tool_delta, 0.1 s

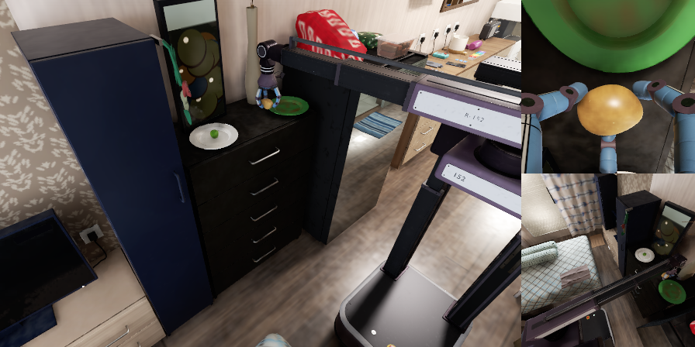R 26 625 1278, 0 100 0, 15 0 -99, 51, tips 0 -33 146, 32 19 146, -26 15 146. Camera 1719, 0 64 77, 100 1 0

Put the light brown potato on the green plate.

R558474500500500503485t500512496i484490495m514491494
